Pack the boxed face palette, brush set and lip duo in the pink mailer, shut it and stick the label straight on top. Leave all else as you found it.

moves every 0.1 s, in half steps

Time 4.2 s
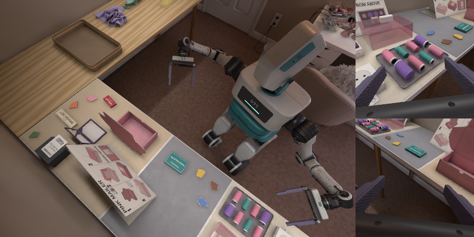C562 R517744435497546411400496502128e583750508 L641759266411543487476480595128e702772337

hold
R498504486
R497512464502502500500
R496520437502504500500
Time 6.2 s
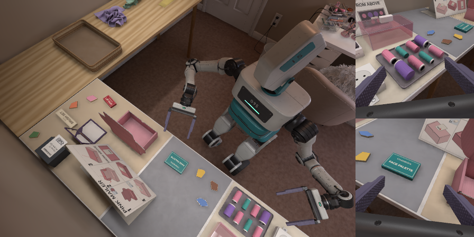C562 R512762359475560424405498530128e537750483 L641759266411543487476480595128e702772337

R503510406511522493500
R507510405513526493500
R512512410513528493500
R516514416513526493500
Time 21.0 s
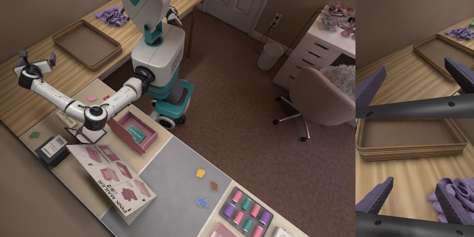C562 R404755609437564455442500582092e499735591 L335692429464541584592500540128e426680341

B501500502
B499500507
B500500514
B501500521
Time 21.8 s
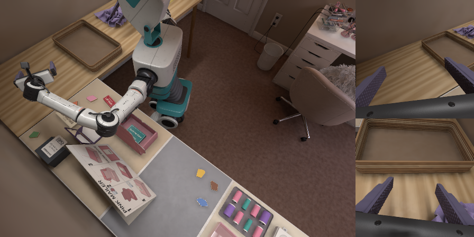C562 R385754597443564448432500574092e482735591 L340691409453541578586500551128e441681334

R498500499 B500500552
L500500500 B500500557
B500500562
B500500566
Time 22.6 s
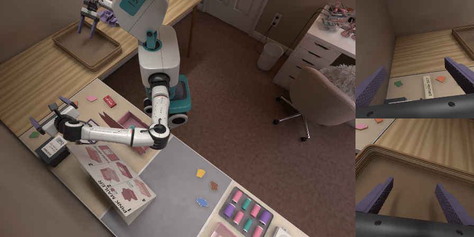C562 R339754543469564430409500541092e430735576 L371692353426541554559500581128e494681323

R500500498 L502500500 B500500580
B500500581
B500500582
B500500582
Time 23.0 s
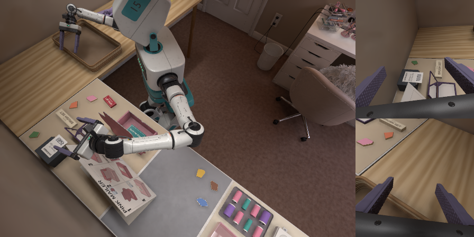C562 R322755501487564424401500516092e402735556 L402691326415541533536500593128e528681328

B500500580
B500500579
B500500578
B500500575
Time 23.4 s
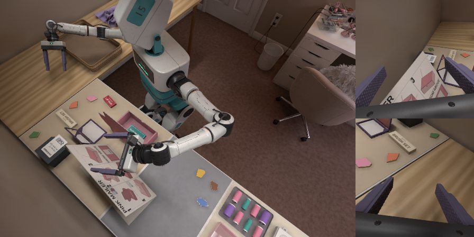C562 R317755458507564423400500492092e381735531 L438692307409541511512500599128e559681341

B500500572
L498500500 B500500568
B500500564
R499500502 B500500560
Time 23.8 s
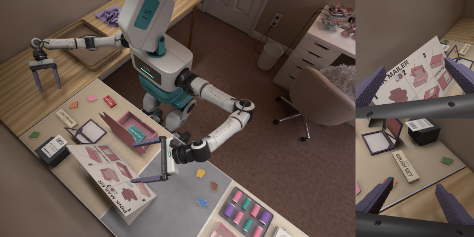C562 R321754420523564426404500470092e368735505 L471692299409541492491500600128e583681358

B500500555
B500500549
L498500500 B500500543
B500500538
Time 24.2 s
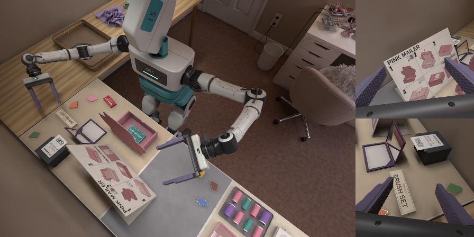C562 R329754394534564431410500456092e362735485 L496692298411541477475500597128e597681373

L498500500 B500500532
R499500502 B500500525
L498500500 B500500517
R499500502 L496500501 B500500510
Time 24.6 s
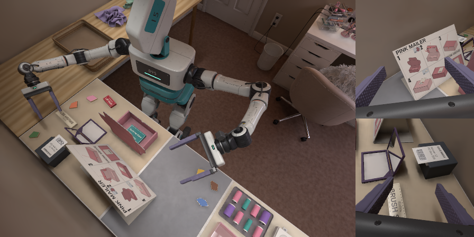C562 R335754381539564434414500449092e360735475 L509692299414541470468500595128e604681382

B500500504
hold
hold
R501510510500494500492
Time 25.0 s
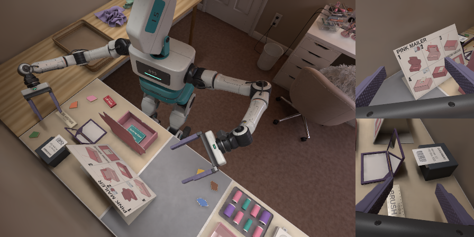C562 R335754380540564434414500448092e360735474 L510692299414541470467500594128e604681383

R502520522498486499500
R504530532498480499500
R504538540498476499491
R503540543497474497500
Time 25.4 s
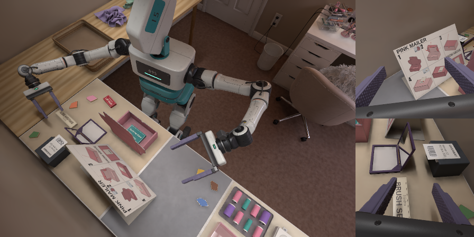C562 R336761387550562439423500437077e360735473 L510692299414541470467500594128e604681383

R502538541500476498500
R504530532500480498500
R503520522500486498500
R501510510500494500500
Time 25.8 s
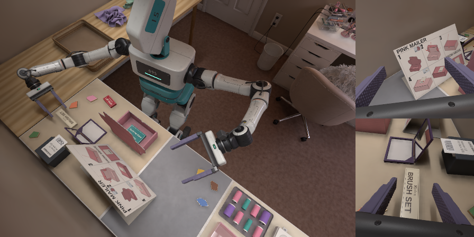C562 R336767394560560446433500426077e360734469 L510692299414541470467500594128e604681383

hold
hold
R509524494500498500500
R519546487500496500500
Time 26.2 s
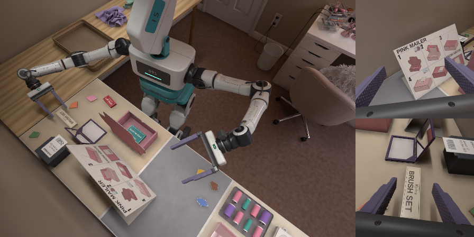C562 R337770394560560447434500425077e360735469 L510692299414541470467500594128e604681383

R523554484500496500500
R521550484500496500500
R515542488
R512530491
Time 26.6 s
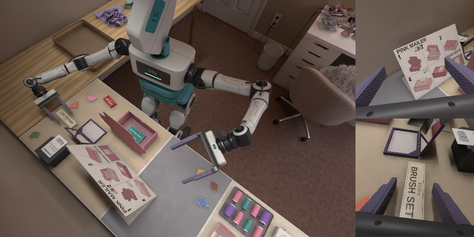C562 R341781391562560449436500423077e362740467 L510692299414541470467500594128e604681383

R505516497
hold
hold
R500500500500500500460
R500500500500500500460
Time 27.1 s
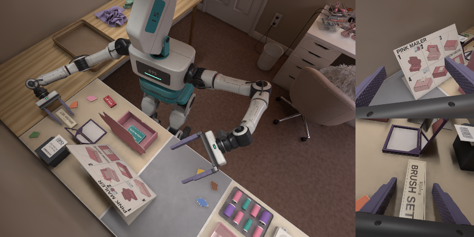C562 R342783391562560449436500423077e363741467 L510692299414541470467500594128e604681383

R500500500500500500460
R500500500500500500466
hold
hold
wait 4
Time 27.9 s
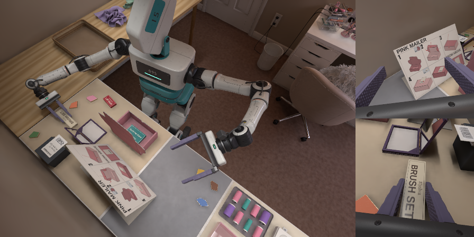C562 R342783391562560449436500423043e363740467 L510692299414541470467500594128e604681383

R502472500
R506444500
R522426507
R540418510e499498546
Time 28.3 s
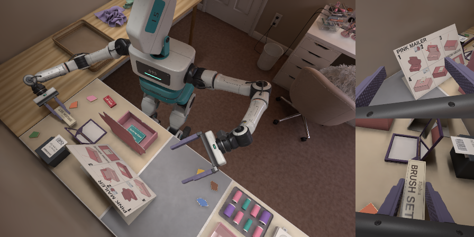C562 R345772391561560449436500423043e362739472 L510692299414541470467500594128e604681383

R553414513e500496548
R560412516500498498500e500492548
R566414516
R568418516
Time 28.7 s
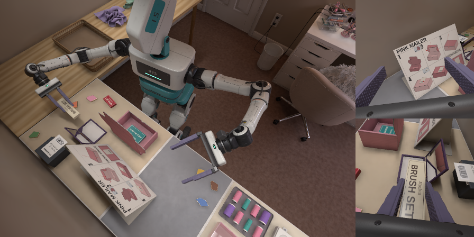C562 R357753394561561449436500423043e362737483 L510692299414541470467500594128e604681383

R570420515500498498500
R574422514
R580428513
R585434509
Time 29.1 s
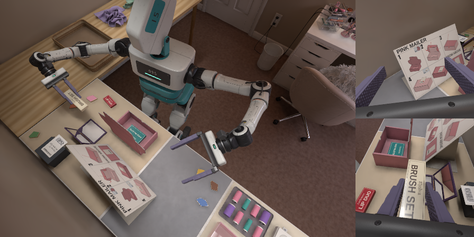C562 R374737397561561449436500423043e361733490 L510692299414541470467500594128e604681383

R592446505500498498500
R598458502e501502498
R600472495497498497500e502508493
R602488486e499506490
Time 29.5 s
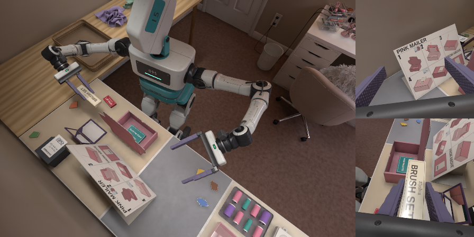C562 R395728398561561450437500422043e362732491 L510692299414541470467500594128e604680383

R602506478500498498500e497506482
R600520472500498498500
R594532464
R587542459498498499500
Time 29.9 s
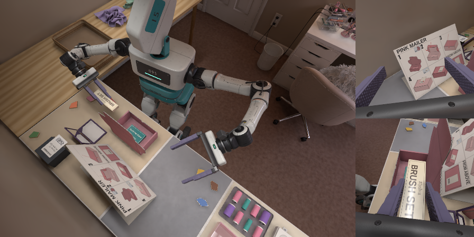C562 R418732392562561451438500421043e361734485 L510692299414541470467500594128e604680383

R581548455
R578554449
R573556446
R571558445
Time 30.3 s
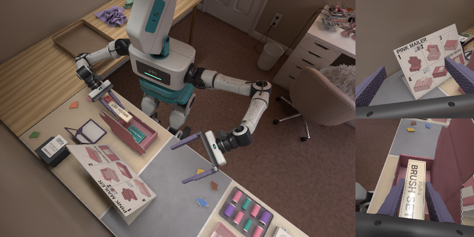C562 R435744382563561452439500421043e364743472 L510692299414541470467500594128e604680383

R568560443
R562558445
R549546457
R535532468500500500500
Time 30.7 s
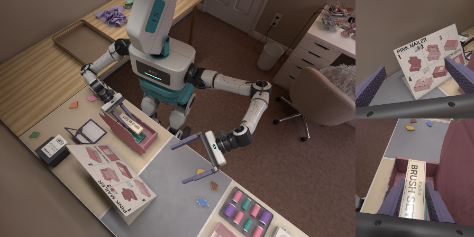C562 R449756371563560451439500421043e371752459 L510692299414541470467500594128e604680383

R518518483
hold
hold
hold
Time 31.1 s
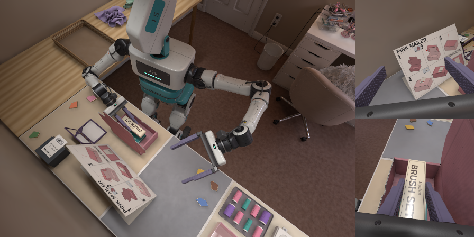C562 R451758369563560452439500421043e373753457 L510692299414541470467500594128e604680383

R497516495500506500500
R494532493500512500500
R497548497498510500500
R498560499
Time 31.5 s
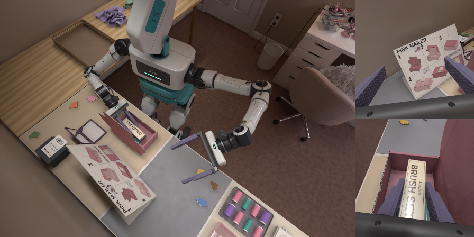C562 R451766368560560447434499425043e374756461 L510692299414541470467500594128e604680383

R498562499500502500500
R500554500
R500538502
R500526500500500500512e509512510
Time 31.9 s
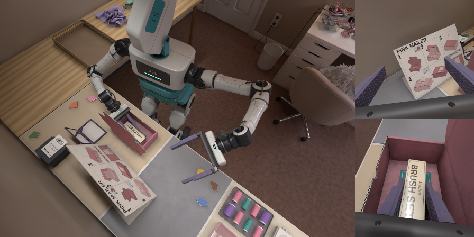C562 R450777368560560447434500425043e376759467 L510692299414541470467500594128e604680383

hold
R500502500
hold
hold
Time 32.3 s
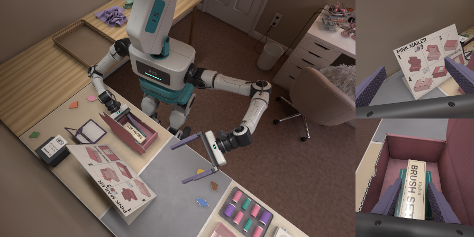C562 R450778368560560447434500425055e376760467 L510692299414541470467500594128e604681383

hold
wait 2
R500474500 L494500524
R500446500 L488500551
R499428504 L483498570
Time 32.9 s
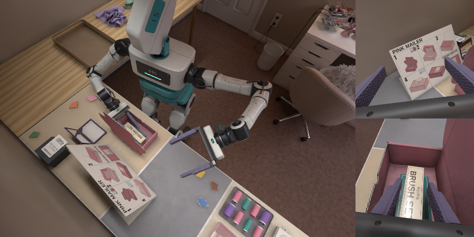C562 R450770368560560447434500425055e375759465 L508691306414541470467500594128e606683385

R496420509500498500508 L480500582
R480432534500492498500 L481500573
R465452565500486498521 L487500553
R453468584499482496500 L493500529
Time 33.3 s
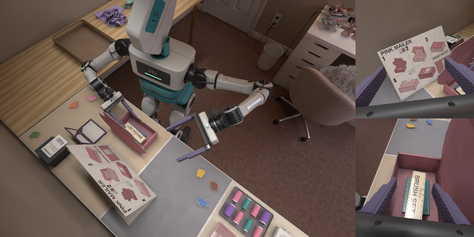C562 R445756378564559451439500420076e369751467 L504691320414540469466500594128e611689391

R452476588497480497500
R461484574497482497500
R472488553500486498500e493470560 L502500500500500500500
R485494529
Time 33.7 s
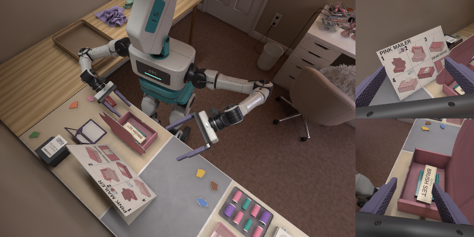C562 R437753393570558458449499414076e364741486 L504691320414541469467500594128e611689392

hold
hold
hold
hold
B492500496
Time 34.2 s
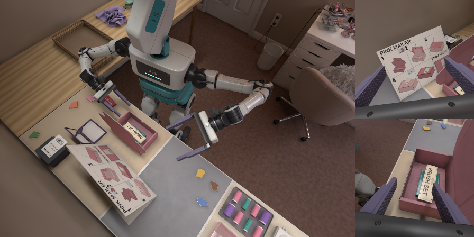C562 R437753393570558458449500414076e364741487 L504692320414541470467500594128e611689392

B477500488
L501496506 B462501479
R501498506 B453501474
L499498502 B452501474
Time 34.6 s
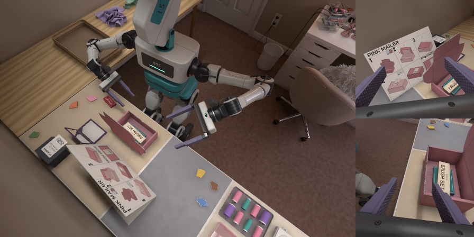C562 R440753413567558454443500418076e373741507 L503691336412541475473500596128e614689398

B459501477
L500502498 B473501484
L501504496 B489500494
hold
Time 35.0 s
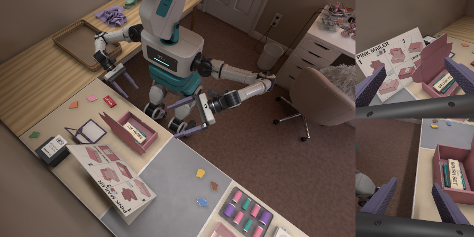C562 R443753424565558451440500420076e381741525 L503691344411541479477500597128e617689404

L499502496
hold
hold
hold
hold
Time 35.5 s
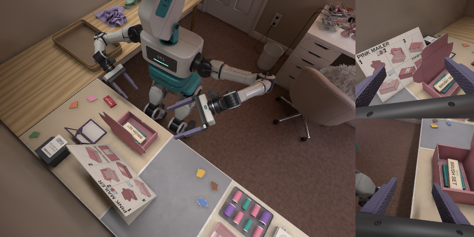C562 R443753423565558451440500420076e381741524 L503691344411541479477500597128e617689404

R474508504500502500500
R445518510500506500500
R421526514500508498500
R407532515500510498500
